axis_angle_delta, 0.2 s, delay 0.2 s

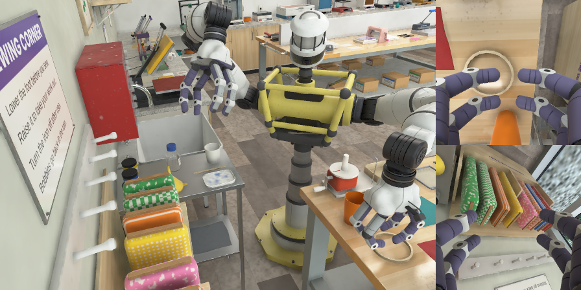R 815 -189 1330, 55 6 -84, 28 93 25, 126, tips 29 -76 235, 29 76 235, -29 76 235, -29 -76 235. L 829 445 957, 0 0 -100, 64 -77 0, 31, tips 29 29 210, 29 -28 210, -29 -28 210, -29 28 211. Camera 1719 347 1768, -76 -42 -49, -45 89 -6

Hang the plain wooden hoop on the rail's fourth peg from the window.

right position: 0.0 0.0 0.0; gripper: 12.6; thumb: 0.0 0.0 0.0; index: 0.0 0.0 0.0; middle: 0.0 0.0 0.0; ring: 0.0 0.0 0.0
left position: 0.0 0.0 -0.7; rotation: 0.23 -0.96 -0.13 0.1; gripper: 3.1; thumb: 0.0 0.0 0.0; index: 0.0 0.0 0.0; middle: 0.0 0.0 0.0; ring: 0.0 0.0 0.0
